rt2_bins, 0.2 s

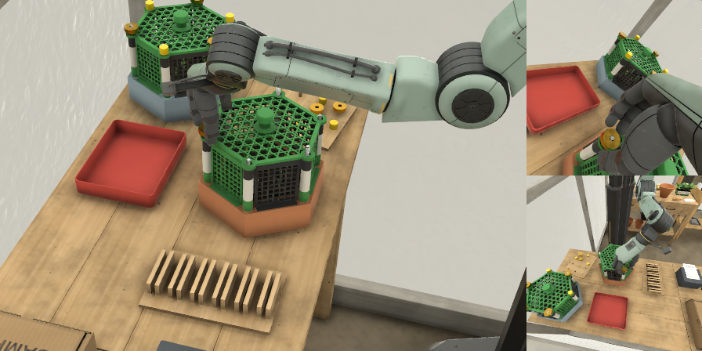R 459 -496 187, -1 -1 -100, -35 -94 1, 35, tips 19 29 148, 31 83 150, 8 83 150, -13 48 78. Camera 1018 432 1038, -44 -60 -67, -82 57 3

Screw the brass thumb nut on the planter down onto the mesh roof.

0 128 128 128 127 128 183 178 128 128 128 128 128 128 128 128 128 128 128 129
